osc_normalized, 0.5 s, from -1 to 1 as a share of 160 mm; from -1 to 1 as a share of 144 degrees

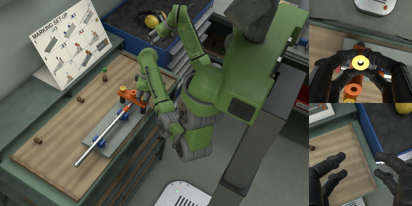R 533 -364 246, 46 -17 -87, -34 -94 0, 52, tips 19 -34 146, 18 35 147, -18 34 146, -18 -34 146. L 418 -73 131, 0 0 -100, -21 98 0, 8, tips 20 11 145, 18 -13 146, -18 -5 145, -18 7 144. Base. Camera -74 878 1315, 28 -60 -75, -86 -51 10

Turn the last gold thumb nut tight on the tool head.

[0.000, 0.000, 0.000, 0.000, 0.000, 0.000, 0.17, 0.000, 0.000, 0.000, 0.000, 0.000, 0.000, 0.000, 0.000, 0.000, 0.000, 0.000, 0.000, -0.001, -0.001, 0.002, 0.000, -0.002, -0.294, 1.00, 0.000, 0.000, 0.000, 0.000, 0.000, 0.000, 0.000, 0.000, 0.000, 0.000, 0.000, 0.000, 0.000, 0.000, 0.000]
